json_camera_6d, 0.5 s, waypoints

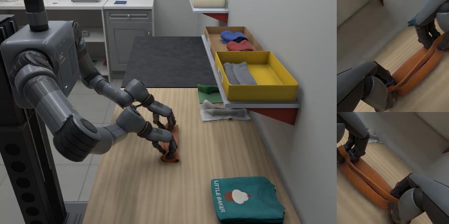R -13 159 1217, 13 84 52, 98 -19 5, 1, tips 18 44 119, 25 62 124, 6 61 124, -14 59 121. L -16 76 1358, 12 86 49, -98 3 19, 2, tips 18 -43 119, 25 -62 124, 6 -61 123, -14 -60 121. Base. Camera 782, 0 -86 -51
{"right": {"position": [-0.013, 0.159, 1.217], "rotation": [-0.140, -0.506, 0.851, 0.981, -0.185, 0.052], "gripper": 0.001, "thumb": [0.018, 0.044, 0.119], "index": [0.025, 0.062, 0.124], "middle": [0.006, 0.061, 0.124], "ring": [-0.014, 0.059, 0.121]}, "left": {"position": [-0.016, 0.076, 1.358], "rotation": [-0.154, 0.508, -0.847, -0.981, 0.025, 0.194], "gripper": 0.002, "thumb": [0.018, -0.043, 0.119], "index": [0.025, -0.062, 0.124], "middle": [0.006, -0.061, 0.123], "ring": [-0.014, -0.060, 0.121]}, "base": [0.000, 0.000, 0.000]}

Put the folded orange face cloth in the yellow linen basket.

{"right": {"position": [-0.006, 0.163, 1.219], "rotation": [-0.138, -0.506, 0.852, 0.983, -0.177, 0.055], "gripper": 0.000, "thumb": [0.021, 0.068, 0.106], "index": [0.023, 0.041, 0.116], "middle": [0.006, 0.050, 0.119], "ring": [-0.014, 0.056, 0.121]}, "left": {"position": [-0.010, 0.079, 1.359], "rotation": [-0.153, 0.509, -0.847, -0.982, 0.019, 0.189], "gripper": 0.000, "thumb": [0.021, -0.067, 0.107], "index": [0.023, -0.041, 0.116], "middle": [0.006, -0.052, 0.120], "ring": [-0.014, -0.057, 0.121]}, "base": [0.000, 0.000, 0.000]}
